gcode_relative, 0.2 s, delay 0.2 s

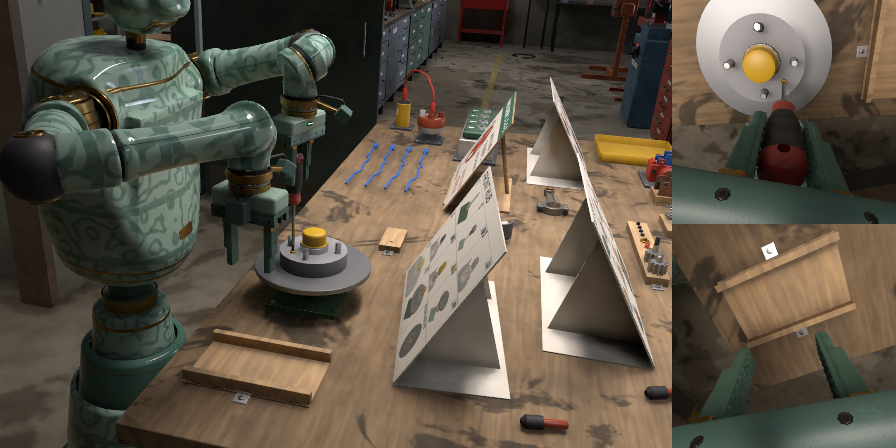R 428 -325 211, 1 0 -100, 99 -16 1, 56. L 423 -75 270, -4 1 -100, -30 -95 0, 33. Base. Camera 780 -1226 684, -22 90 -39, 97 25 4

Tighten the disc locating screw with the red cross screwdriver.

T1 G91 G1 X0.0 Y0.0 Z0.0 A0.0 B0.0 C0.0 S55.4
T2 G91 G1 X-0.9 Y-1.6 Z-0.1 A-0.2 B-0.1 C-23.8 S23.4
